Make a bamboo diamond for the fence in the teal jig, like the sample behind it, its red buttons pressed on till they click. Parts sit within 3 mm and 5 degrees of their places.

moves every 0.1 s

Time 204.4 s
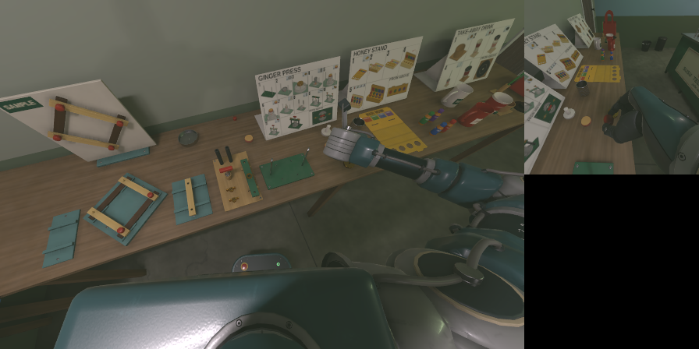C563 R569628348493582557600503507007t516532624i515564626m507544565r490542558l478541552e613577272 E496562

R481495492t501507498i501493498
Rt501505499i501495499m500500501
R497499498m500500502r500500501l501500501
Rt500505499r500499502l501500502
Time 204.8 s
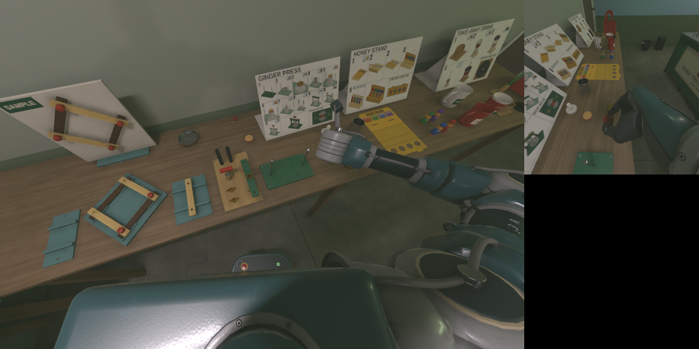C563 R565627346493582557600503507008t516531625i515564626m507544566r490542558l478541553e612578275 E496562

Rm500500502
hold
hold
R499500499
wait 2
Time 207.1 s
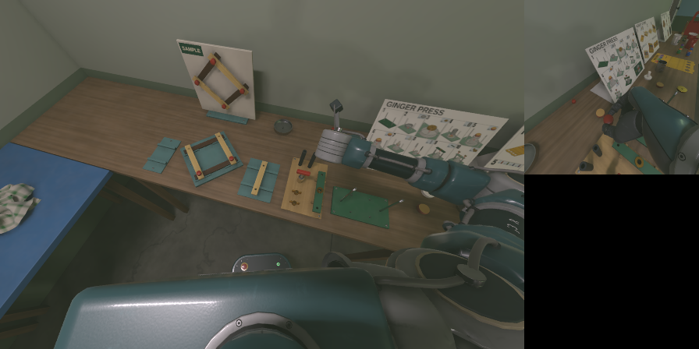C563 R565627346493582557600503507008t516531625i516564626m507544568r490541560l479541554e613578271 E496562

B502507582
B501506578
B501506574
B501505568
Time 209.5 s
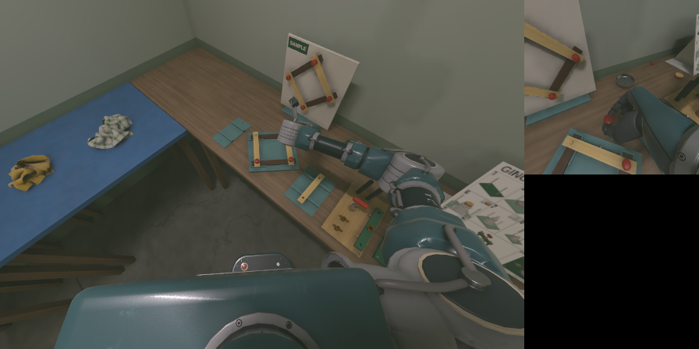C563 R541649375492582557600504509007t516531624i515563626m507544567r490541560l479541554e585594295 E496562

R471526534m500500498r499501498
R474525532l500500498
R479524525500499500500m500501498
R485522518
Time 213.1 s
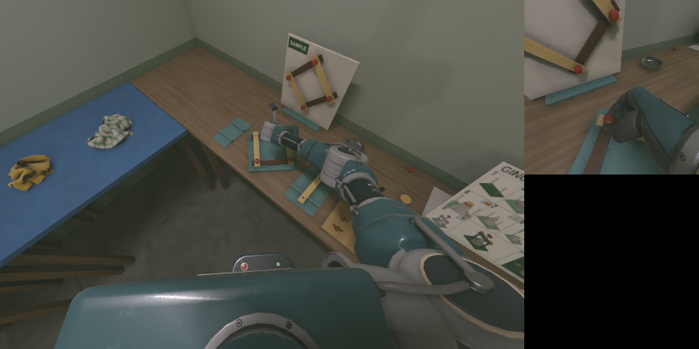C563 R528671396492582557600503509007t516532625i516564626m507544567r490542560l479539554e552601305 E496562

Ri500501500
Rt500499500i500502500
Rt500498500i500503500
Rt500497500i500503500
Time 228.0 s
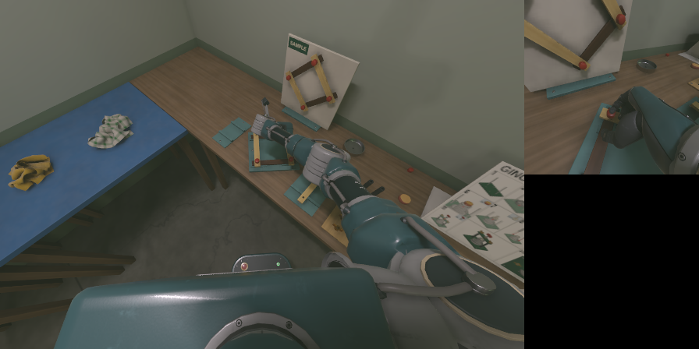C563 R522670398498587549600499507021t515522624i515571625m506543574r490540566l478539559e541600307 E496562

R499512499i500502501
R499514499
R498514499
hold
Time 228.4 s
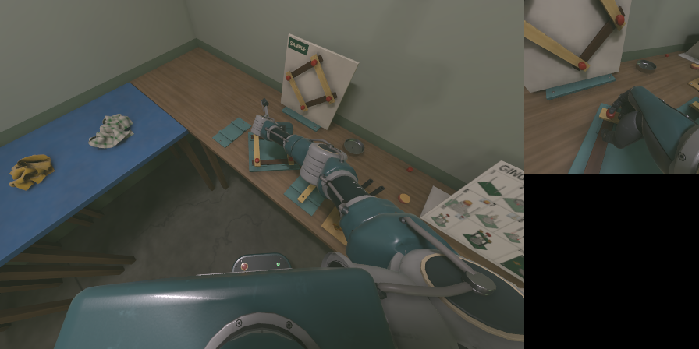C562 R523670399498587550600498507020t515522624i516570625m506543574r490540566l478539559e539600308 E496562

Ri498504501
hold
R499513499i497504502
R499510499
R499507499i497504502
R500502499
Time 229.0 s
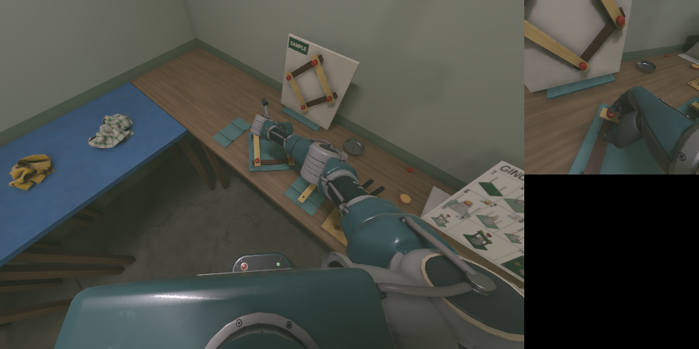C562 R522669398499587550600498507021t515522624i515571626m506543574r490540566l478539559e540600308 E496562

R501496498
R505487497
R512478493500501501500
R524477487501502501500i501498499
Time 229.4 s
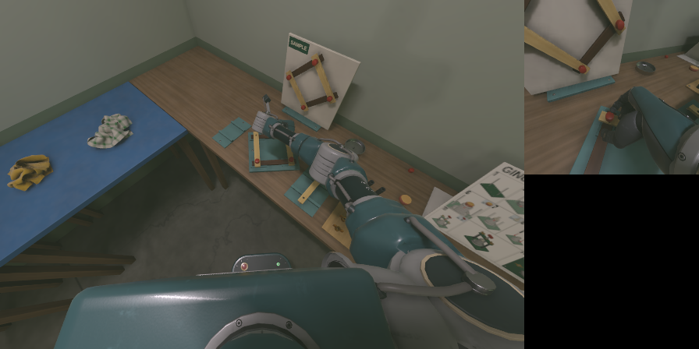C563 R524665396497587549600499507023t515522624i513575627m506543574r490540566l478539559e547599306 E496562

R536484482501504500500e544498493
R545492480501505500500i501498499e546499489
R549496479501505500500e545499485
R551499478501506500500e543500482
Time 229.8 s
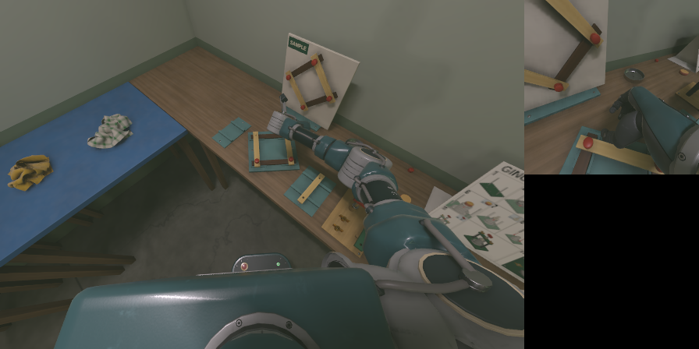C563 R539660390500587550600500501022t515522624i515572626m506543574r490540566l478539559e566599302 E496562

R551499478501506500500e540499481
R551500478501505500500e538498480
R551500477501505499500e537495478
R551500477501506499500e535494478
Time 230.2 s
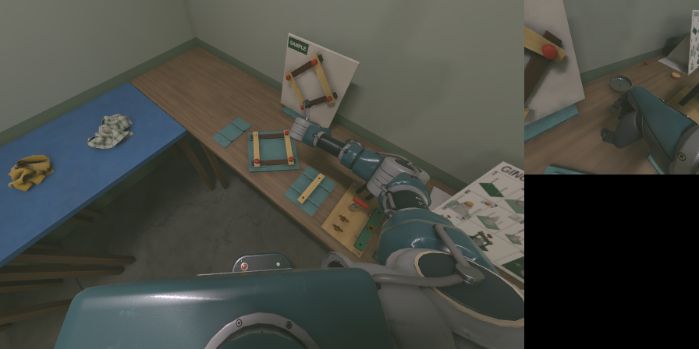C563 R563661380504586551600499493022t515522624i515572626m506543574r490540566l478539559e583598293 E496562

R551500478501506500500e533493478
R551500478501505500500e531491477
R551499478501505500500e529489477
R551499477501506499500e527489477
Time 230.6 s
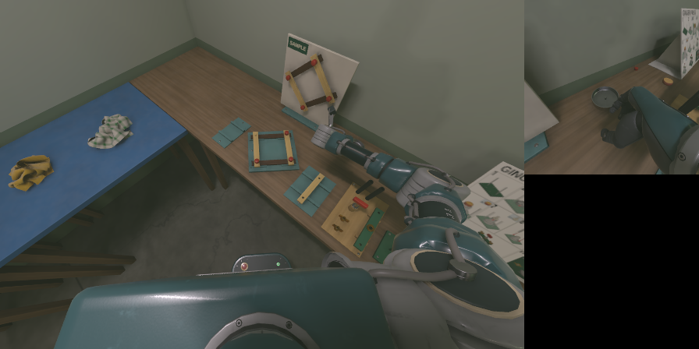C563 R585661372508585552599499485022t515522624i515572626m506543574r490540566l478539559e596595284 E496562

R550499478501506500500e525488478
R550499478501505500500e524487478
R551499478501505499500e522486478
R551499477501505499500e520485479
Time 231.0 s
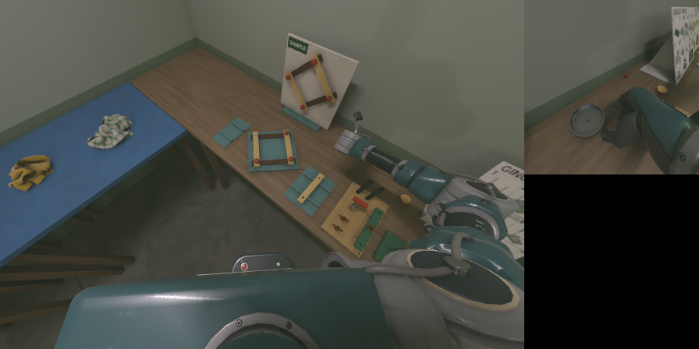C563 R606660364513584552597499477022t515522624i515572626m506543574r490540566l478539559e606589275 E496562

R551499477501506500500
R551498478502506500500
R551499478502505500500
R551499478501505499500
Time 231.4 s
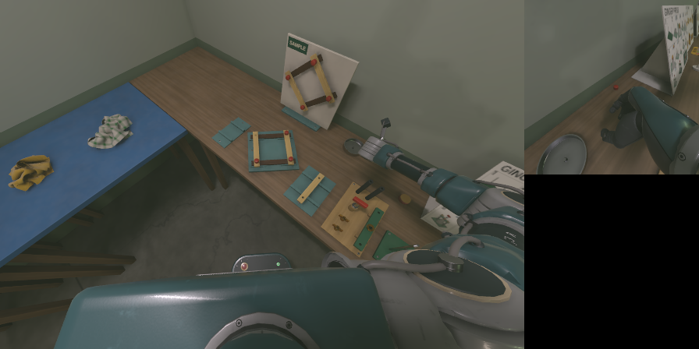C563 R628661355517583553595500470022t515522624i515572626m506543574r490540566l478539559e613583266 E496562

R551498477501506499500
R550499477501506500500
R550499477501505500500
R548501479501505499500
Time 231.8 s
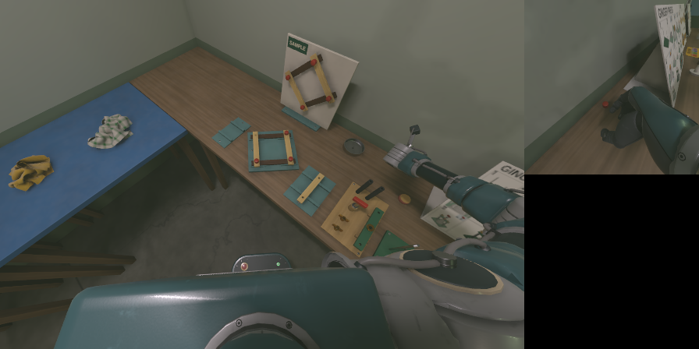C563 R650661347521582553593500462022t515522624i515572626m506543574r490540566l478539559e617578260 E496562

R543504480501505499500e502496497
R534509484
R524513489500502500500
R511514493
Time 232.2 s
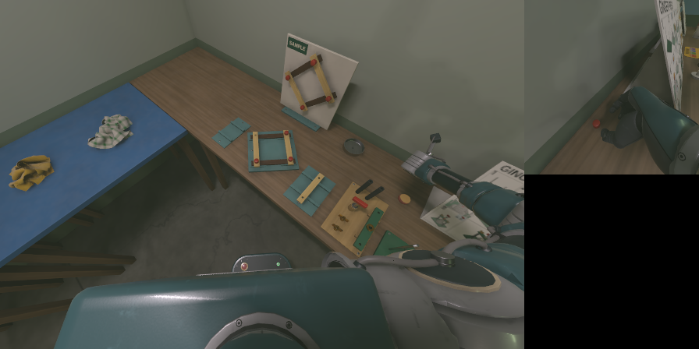C563 R665665341524582552591500458022t515522624i515572626m506543574r490540566l478539559e617578260 E496562

R504511497
R500506498
hold
hold
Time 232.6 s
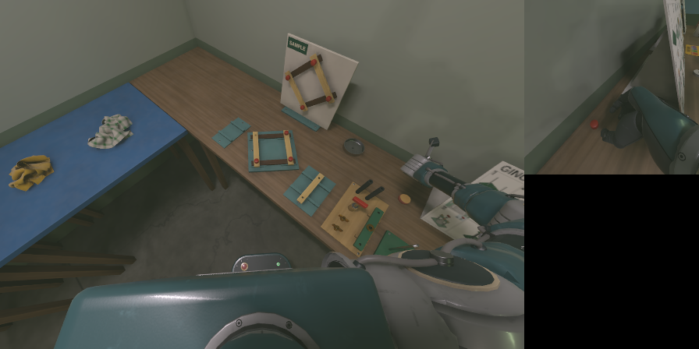C563 R666668340525582552590500457022t515522624i515572626m506543574r490540566l478539559e616581260 E496562

hold
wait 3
R502503505
R505508511
R508514516
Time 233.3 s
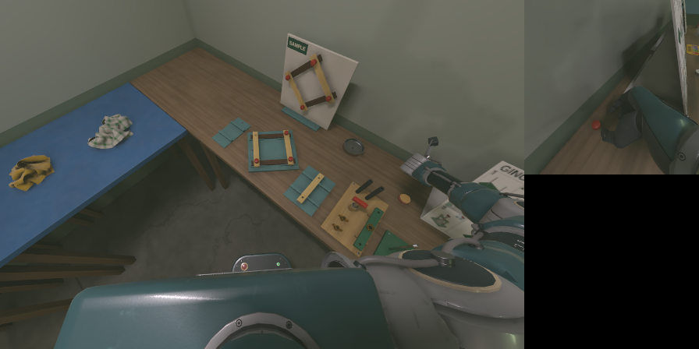C563 R667670343525582552590500457022t515522624i515572626m506543574r490540566l478539559e614584263 E496562

R510516518
R508519514
R504519509
R501515503
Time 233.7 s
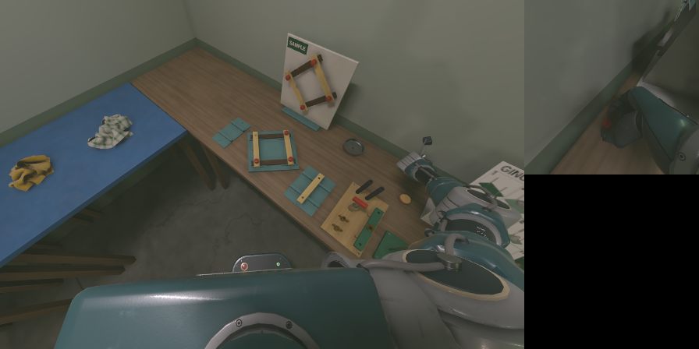C563 R671678349524582552590500457022t515522624i515572626m506543574r490540566l478539559e605593273 E496562

R499510500
R498504498
R498501498
hold
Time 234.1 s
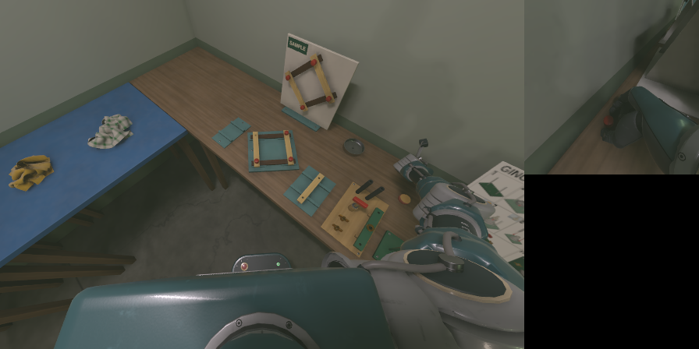C563 R672681350525582552590500457021t516521624i515572626m506543574r490540566l478539559e601596276 E496562

hold
Rt499502500i500496500
Rt499504500i500494500
hold
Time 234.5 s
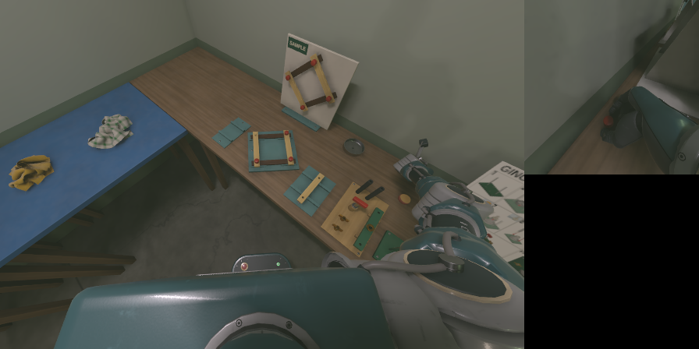C563 R672681350525582552590500457020t516522624i515570626m506543574r490540566l478539559e601596276 E496562

Rt499504500i500493500
Rt499504500i500493500
Rt499504500i500493500
Rt499504500i501492499
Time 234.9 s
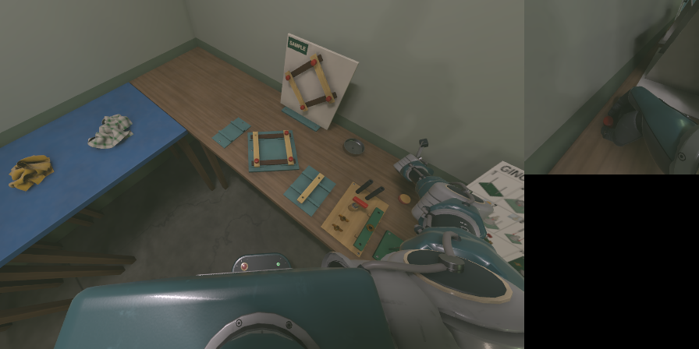C563 R672681350525582552590500457012t516526624i515563626m506543574r490540566l478539559e601596276 E496562

Rt499505500i501492499
Rt499501500i500496499
Rt499505499i501493498m500500499r500500499l501500499
Rt500507498i502492497m500500497r500500497l501500497
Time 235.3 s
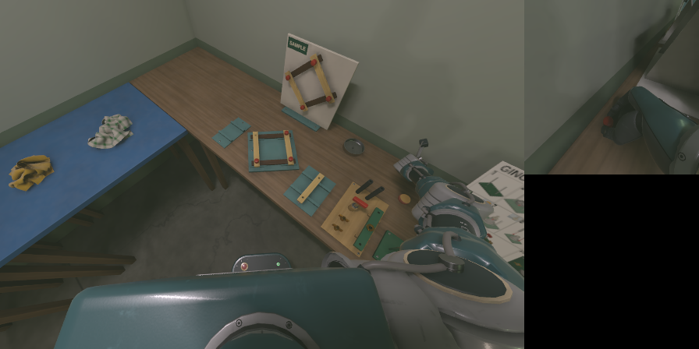C563 R672681350525582552590500457010t516527625i515560626m506543574r490540566l479539559e601596276 E496562

Rt500509498i502491498
Rm500500497r500500497
Rm500500497r500500497l500500498
hold
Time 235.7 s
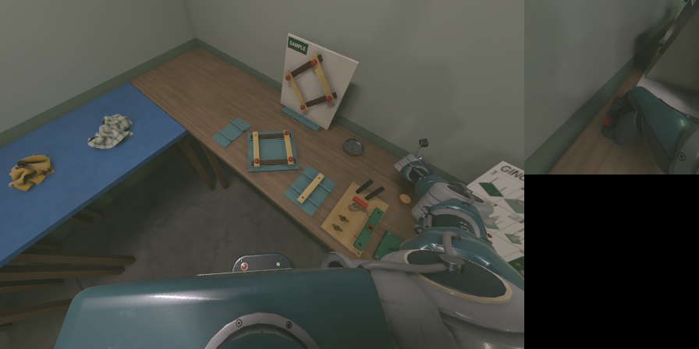C563 R672681350525582552590500457009t516527625i516560626m506544570r490540562l479539556e601596276 E496562

Rm500500497r500500497l500500498
Rm500500497r500500497l500501498
hold
R498497498m500500497r500501498l500501498
R498488498
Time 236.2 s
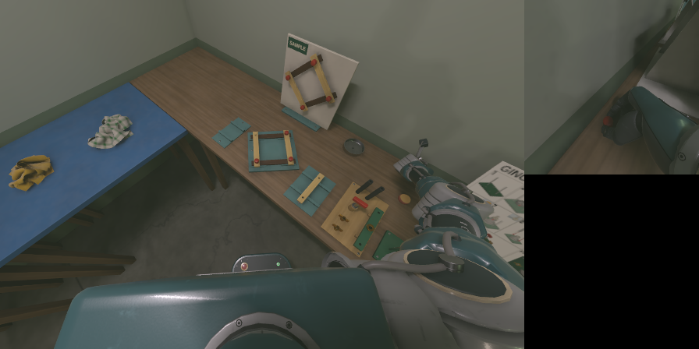C563 R672681349525582552590500457009t516527625i516559626m506544566r490540559l478540553e601596276 E496562

R497477499t500507498i500492497m500501498r500502499l500501499
R493464499500498500500t500505499i500494498m500500501r500501500l500500501
R485458501500497500500t500506499r500500501e526469479
R472461504500495500500t501508498e522470482
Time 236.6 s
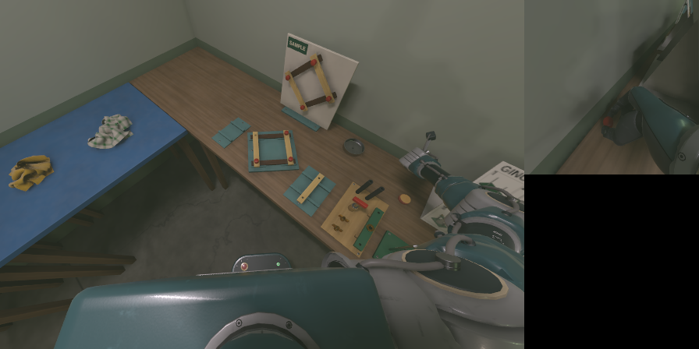C563 R669669350524582552591500459010t516527625i516559626m506544566r490542558l478541553e611586268 E496562

R458470509500494501500t501509498i501493498e514478488
R448483511500493501500t501510498
R445492513500493501500i501492497m500501499r500501499l501500499
R443499513500492501500t500508498
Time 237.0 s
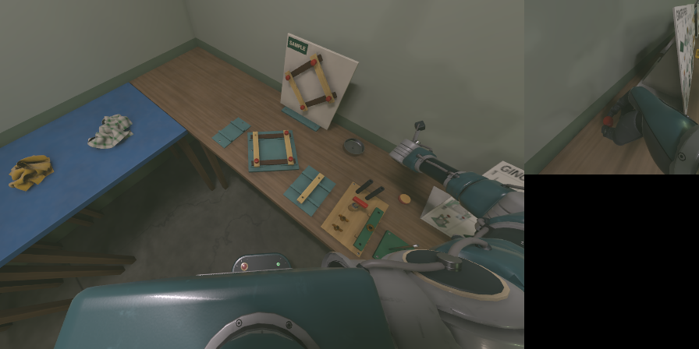C563 R650660354518582554595500467009t516528625i516560626m506544566r490541559l478541553e615580264 E496562

R443500513501492500500i501491497
R442501511501493500500m500500499
R443500511500493501500i501493498e493508510
R443500512500493501500t501506499i501495499m500499501l500500501e491508513
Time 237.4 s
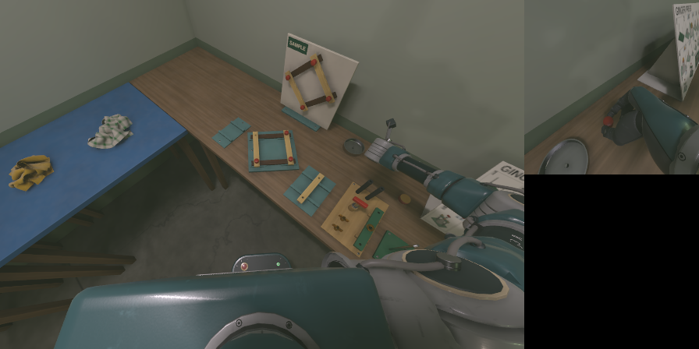C563 R626660359512582556597501477010t516527624i516559626m507545565r490542558l479541553e613583266 E496562

R444499513500493500500r499500501
R443500512500493500500m500499502r500499502l500500502
R443500512500493501500t500506499m500500502
R443499512500493501500
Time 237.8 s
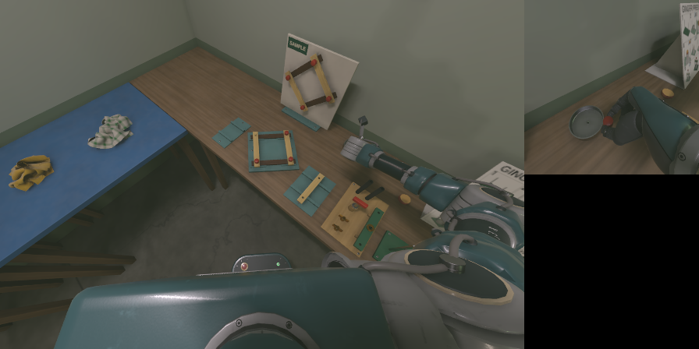C563 R603661364506582557599502487010t516527625i516560626m507544567r490541560l478541554e608589272 E496562

R443499512500492500500e483513518
R443500512501492500500e482512519
R443500512501493501500e479513519
R444500512500493501500e477514519
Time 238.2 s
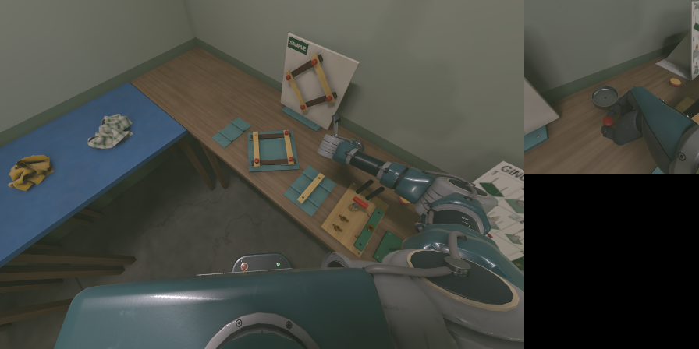C563 R580660369499582558600502498010t516527625i516560626m507544568r490541560l478541554e601594279 E496562

R444499512500493500500e475513520
R444499512500493500500e473513520
R444499512500493500500e471512520
R443500512500493500500e469511519
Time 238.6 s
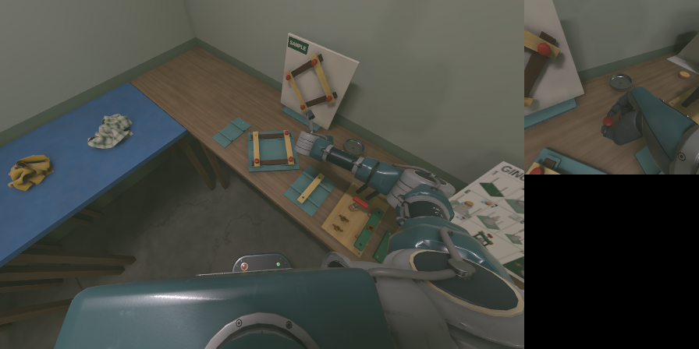C563 R557660374493582557600503508010t516527625i516560626m507544568r490541560l478541554e590599287 E496562

R443500511500493500500e467509519
R443499512500493501500e466508518
R444499512501493501500e465507518
R444500511501493500500e463506517
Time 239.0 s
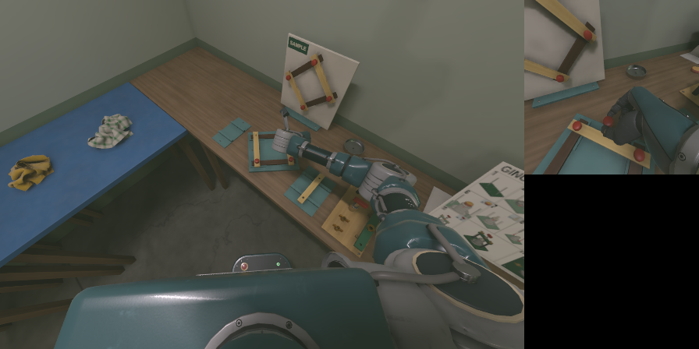C563 R533660378487582556598503518010t516527625i516560626m507544568r490541560l478541554e575603295 E496562

R444499512500493500500e461504517
R443499512500492501500e460502515
R444499512500493501500e459500514
R447501510500493500500e458500512
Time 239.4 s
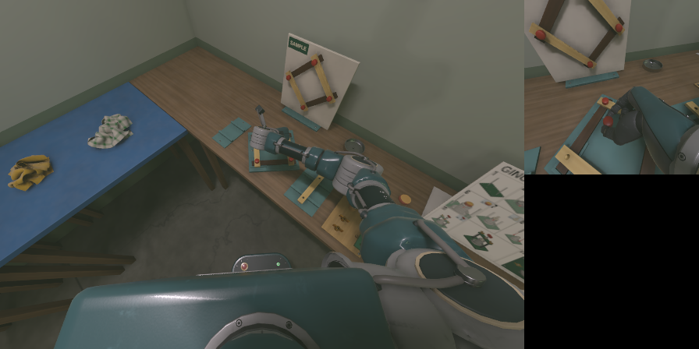C563 R510660383481582554596504528010t516527625i516560626m507544568r490541560l478541554e559604301 E496562

R451503509500494500500e459499509
R461506507500496500500
R471509505501497500500
R483510503t500507498i500493498
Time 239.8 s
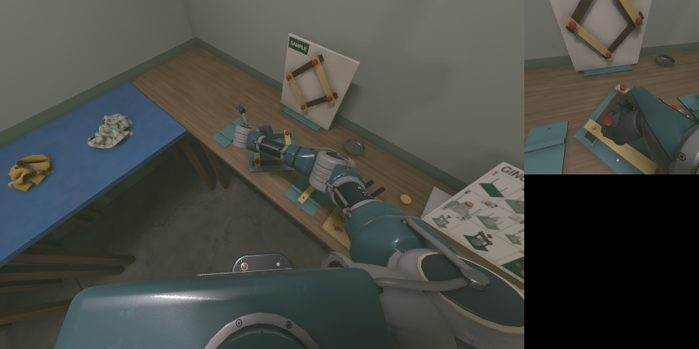C563 R494663387478582553594504534010t516527625i516560626m507544568r490541560l478541554e544604303 E496562

R492510501t500506499i500494499
hold
R499502498i501494498
hold
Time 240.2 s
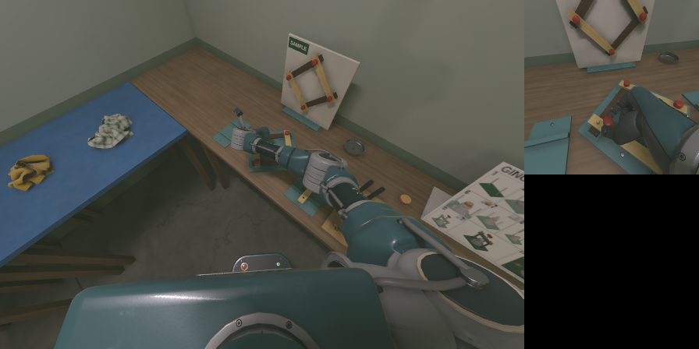C563 R492666387477581553594504534010t516527625i515560626m507544568r490541560l478541554e541605303 E496562

hold
Rl501499500
hold
hold
Rl501499499
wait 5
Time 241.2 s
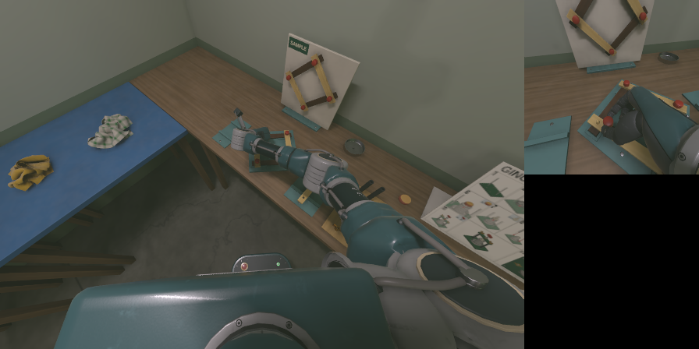C563 R492666387477581553594504534010t516527625i516560626m507544568r491541560l479539554e541605303 E496562

R497501509499501501500
R495503518
R494504518
R496505512500500501500
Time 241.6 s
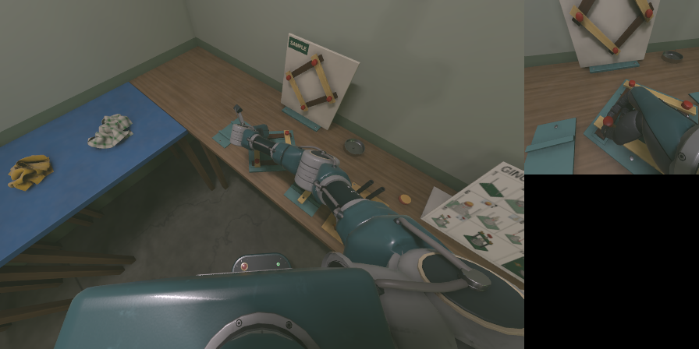C563 R490667393477582553594505533010t516527625i516560626m507544568r491541560l479539554e534603304 E496562

R499505505500500501500
R500505500
R500505498
R499504498
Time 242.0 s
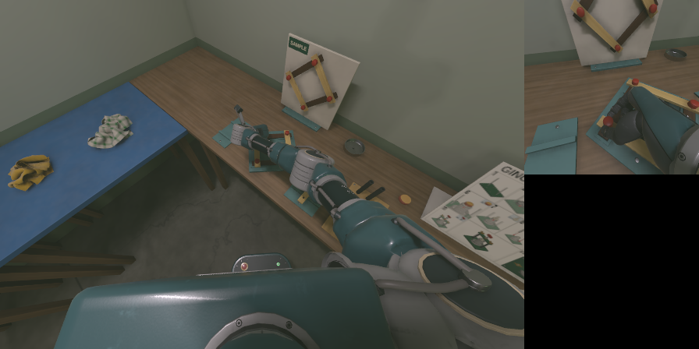C563 R490670394476582553594506533010t516527625i516560626m507544568r491541560l479539554e532603304 E496562

R499504499
R499504499
hold
hold
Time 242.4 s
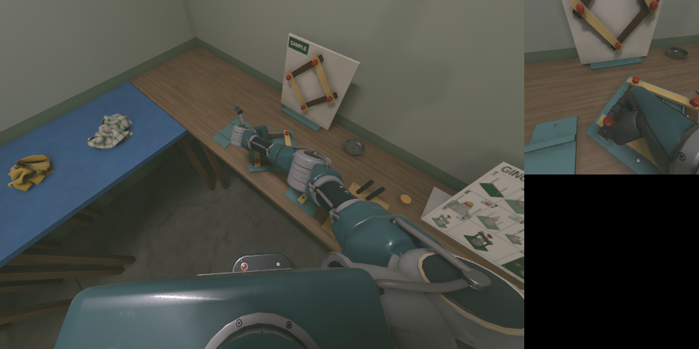C563 R490672395476582553594506533010t516527625i516560626m507544568r491541560l479539554e530603303 E496562

hold
Rt500503499i500497499
Rt500501500i500499500
Rt500499500i500501500
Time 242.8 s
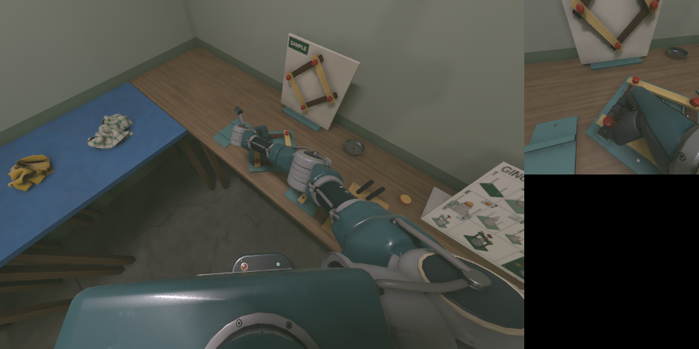C563 R490672394476582553594506533010t516527625i515560626m507544568r491541560l479539554e530603303 E496562

Rt500498500i500502500
Rt500498500i500502500
Rt500497500i499503500
Rt500493500i500510500m500500502r500500502l500500502
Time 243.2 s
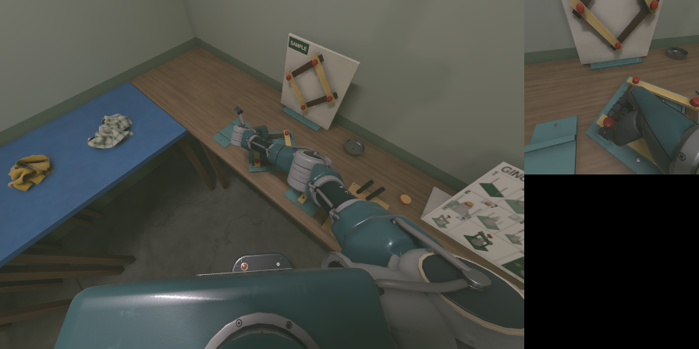C563 R490672395476582553594506533014t516524625i515562626m507544568r491541560l479539554e530603303 E496562

Rt499495500r500499503
Rt499498499m500501503r500498503l500500504
Rm500500502r500499503l500500503
Rt500502500m500499504l500500503
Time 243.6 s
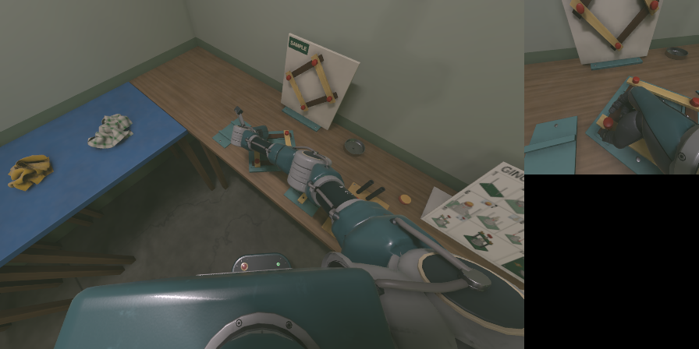C563 R490672395476582553594506533023t515521624i516572626m507545571r491539563l479539557e530603303 E496562

Rt500501500
Rr499500502
Rl500500501
R500496498
R499490498
